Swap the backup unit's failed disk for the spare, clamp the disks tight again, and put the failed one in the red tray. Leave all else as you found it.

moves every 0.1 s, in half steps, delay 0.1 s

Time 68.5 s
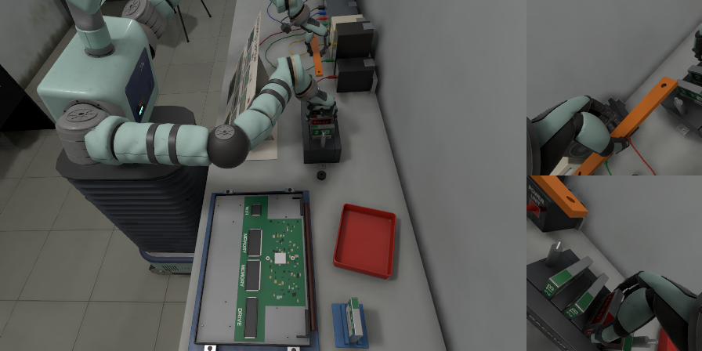C554 R527665420496600500600504498045t513500605i513578606m505537560e468617354 L527646475500600499400500501017t513477604i519446605m505447606e450581524

R496436498
R497422497m500500497
R500412485
R504408471502502501500
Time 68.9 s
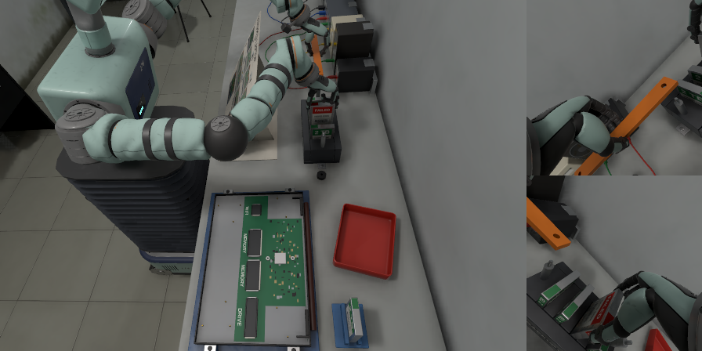C554 R527651420496600500600504498045t513499605i513577606m505537556e468610354 L527646475500600499400500501017t513477604i519446605m505447606e449581524

R509410454504506500500m500500498
R515418435506508500500
R521450414506508500500
R525486400509510499500i500486500m500501499
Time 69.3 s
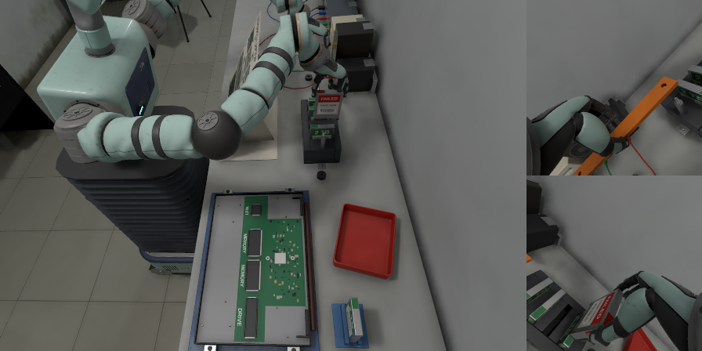C554 R530633408496600504600504494045t513499605i513577606m505537554e466601348 L527646475500600499400500501017t513477604i519446605m505447606e450581524

R526514394510510498500
R526528394510510498500
R524534397510512498500
R523534399508512497500
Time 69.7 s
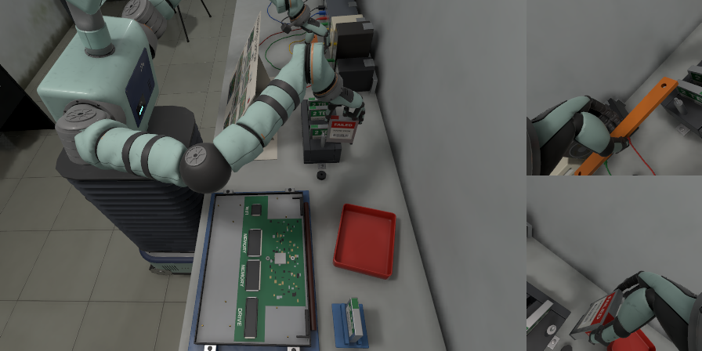C554 R536637385497599512599504487045t513499605i512577606m505538553e462605332 L527646475500600500400500501017t513477604i519446605m505447606e450581524

R522536401507510499500
R525538400509510499500e479524463
R525538400510510498500
R524536402508510497500
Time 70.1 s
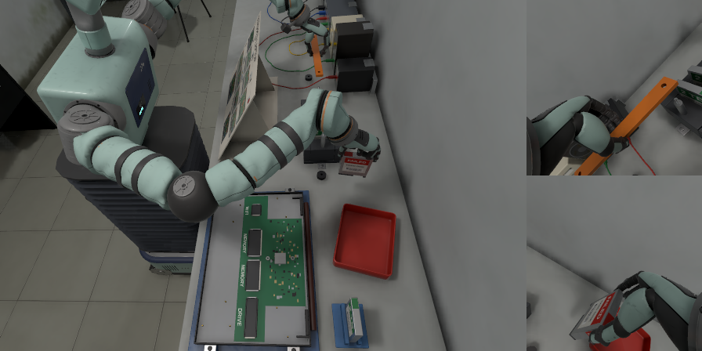C554 R543647363500598519598504479045t513499605i512577606m505538553e457611321 L527646475500600500400500501017t513477604i519446605m505447606e449581524

R520530411508510497500
R516526422507508499500
R512520442505506498500
R508512460503506499500
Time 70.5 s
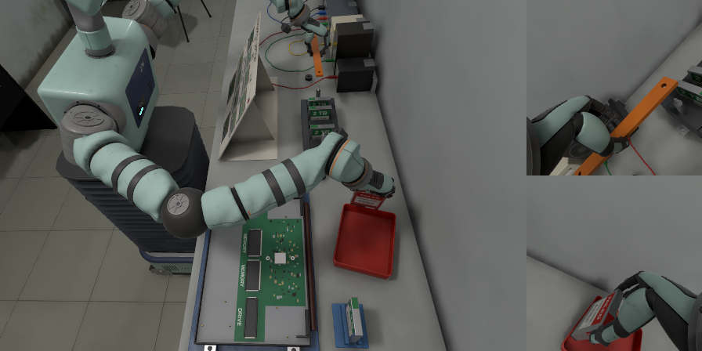C554 R548654344502597525596505473045t512499605i512577606m505538553e453616316 L527646475500600500400500501017t513477604i519446605m505447606e449581524

R504506476
R501502487501502498500
hold
hold
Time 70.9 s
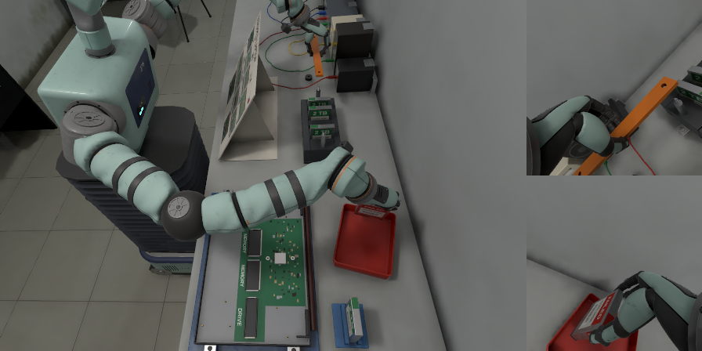C554 R549656339504596526596504471045t512499605i512577606m505538553e452618316 L527646475500600500400500501017t513477604i519446605m505447606e449581524

hold
hold
hold
R497494503
hold
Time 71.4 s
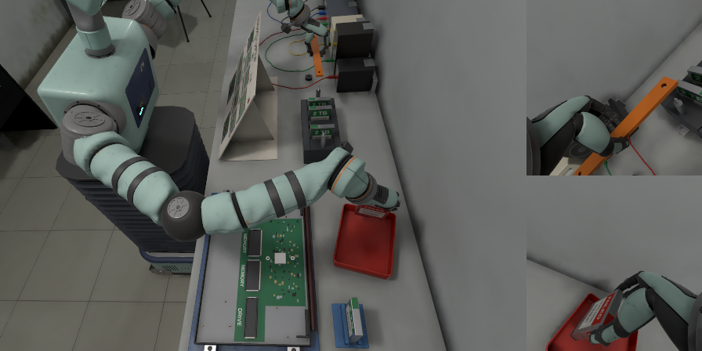C554 R549656339504597526595504471045t512499605i512577606m505538553e452618316 L527646475500600500400500501017t513477604i519446605m505447606e449581524

hold
Lt501487497m500507497
hold
R497498501
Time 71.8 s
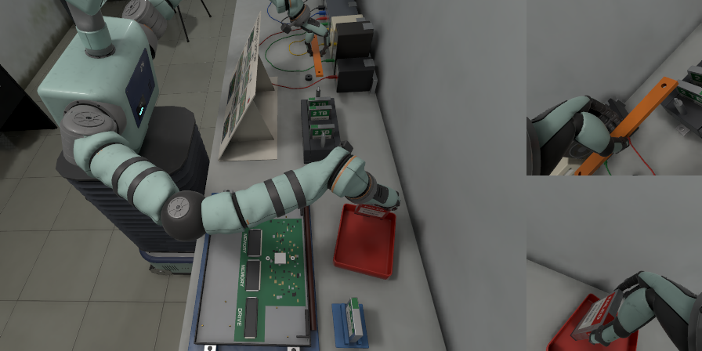C554 R549656339504597526596504471045t512499605i512577606m505538553e452618316 L527646475500600500400500501017t513477605i519446605m505447606e449581524

R497516501
R497536501
R498542499
R497538497
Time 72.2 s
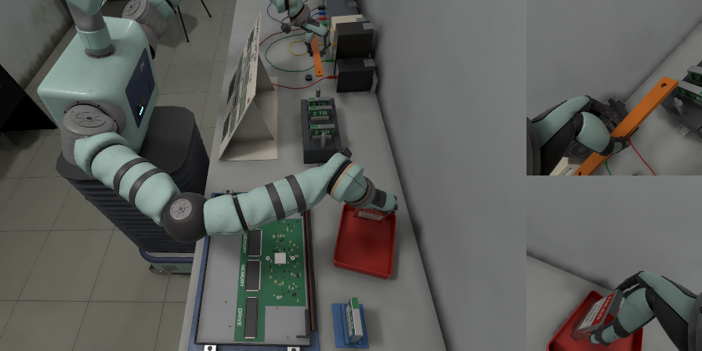C554 R549662340504597526596504471045t512499605i512577606m505538553e452620316 L527646475500600500400500501017t513477605i520446605m506447606e449581524

R493528486
R489518474
R484516465
R483522463
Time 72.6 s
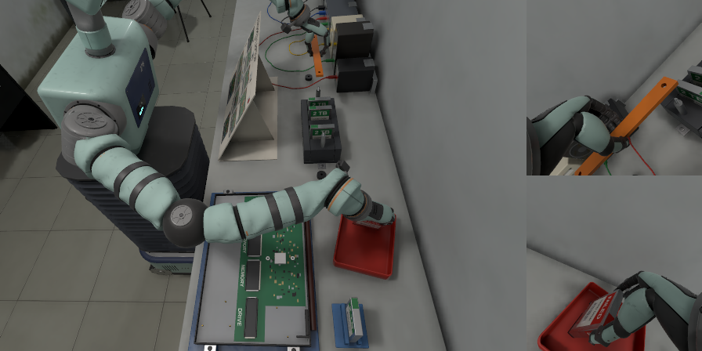C554 R548668335504596526596504471046t513499605i512577606m505538553e451624315 L527646475500600500400500501017t513477605i520446605m506447606e449581524

R486530461
R488532467
R490534472
R490530476
